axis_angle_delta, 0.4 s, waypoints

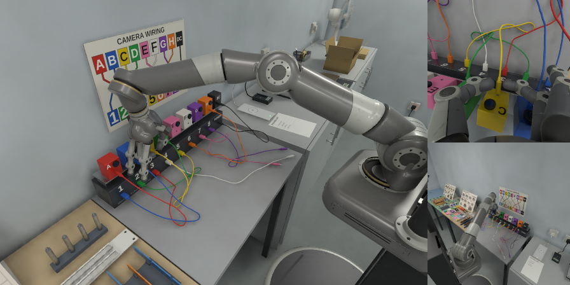R 647 414 995, 4 -20 -98, -31 93 -21, 16, tips 0 -21 158, 30 105 171, 0 18 161, -30 105 172. Base. Camera 1 725 1558, 59 -54 -60, -67 -75 1

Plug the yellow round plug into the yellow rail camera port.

position: 0.0 0.0 0.0; rotation: 0.88 -0.30 -0.37 2.9; gripper: 1.7; thumb: 0.0 -0.1 -0.1; index: 0.0 1.9 -1.3; middle: 0.0 0.1 -0.1; ring: 0.0 3.0 -2.5
base: 0.0 0.0 0.0
